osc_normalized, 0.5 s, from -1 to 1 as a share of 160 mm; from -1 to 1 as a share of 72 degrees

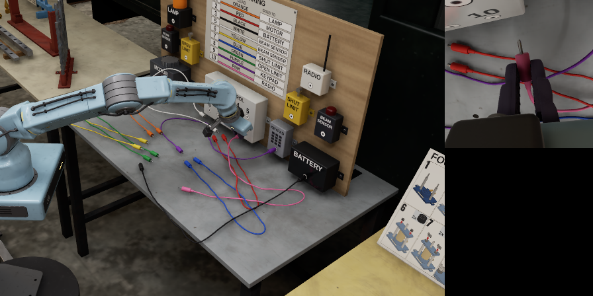R 776 160 88, 33 28 -90, 63 -77 -1, 12. Base. Camera 622 -1336 1004, 6 84 -55, 100 -4 5

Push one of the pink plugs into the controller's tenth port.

[0.055, 0.052, -0.018, 0.000, 0.001, -0.009, 1.00, 0.000, 0.000, 0.000]
